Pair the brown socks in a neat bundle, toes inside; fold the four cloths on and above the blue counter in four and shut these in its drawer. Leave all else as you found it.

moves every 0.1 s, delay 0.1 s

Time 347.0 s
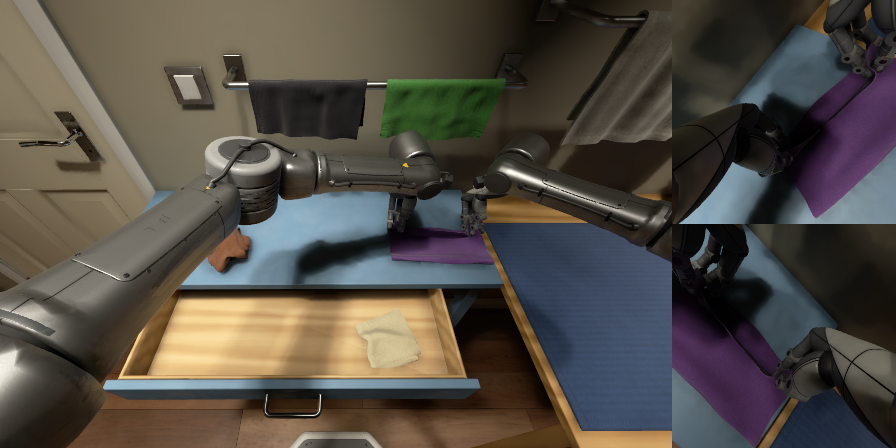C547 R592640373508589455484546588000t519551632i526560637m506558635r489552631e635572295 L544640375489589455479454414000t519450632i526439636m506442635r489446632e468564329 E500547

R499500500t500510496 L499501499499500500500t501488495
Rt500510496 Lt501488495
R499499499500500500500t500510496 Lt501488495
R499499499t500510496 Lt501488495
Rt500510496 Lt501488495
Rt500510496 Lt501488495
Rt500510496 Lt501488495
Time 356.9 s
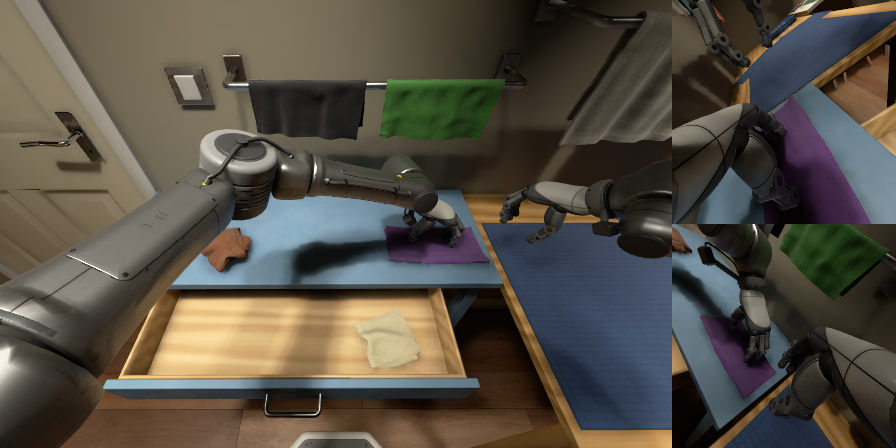C547 R602615354495599510453489587047t513519634i525582636m507583635r489583631e656542252 L564644368501600500400501495086t510500633i525398635m507397635r488397632e465562331 E500547

L486500500500495500500
L485500500500494500500m500502500e490492503
L485500500500494501500m500503500e491490502
L484500501500494501500e491491502
L485500500500494500500e491492502
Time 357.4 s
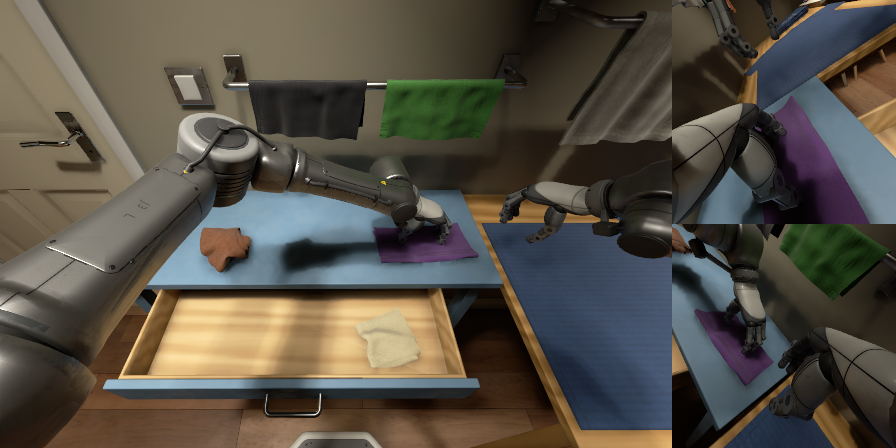C547 R602615354495599510453489587047t513519634i525582636m507583635r489583631e656542252 L557644369501600501401501485086t510500633i525398635m506397635r488397632e458557333 E500547

L485500500500493500500m500502500
L485500500500493501500
L485500500500492501500
L485500500499491500500e487503501
L484500500499490500500e486505501
